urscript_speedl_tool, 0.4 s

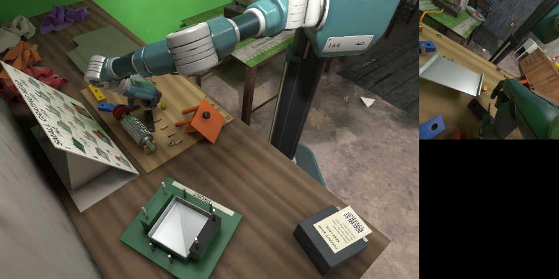R -230 698 727, -1 100 0, 91 1 42, 23, tips 17 21 106, 17 73 107, 6 44 74, -10 40 66, -21 39 59. Base. Camera 1556, -1 77 64, 100 2 0

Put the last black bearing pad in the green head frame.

speedl(in_tool([0.001, -0.001, 0.047, -0.03, 0.01, 0.37]), a=5)
rq_move(192)
set_thumb([0.000, 0.000, 0.000])
set_index([0.000, 0.000, 0.000])
set_middle([0.000, 0.000, 0.000])
set_ring([0.000, 0.000, -0.003])
set_little([0.000, 0.000, 0.000])
set_base([0.000, 0.000, 0.000])
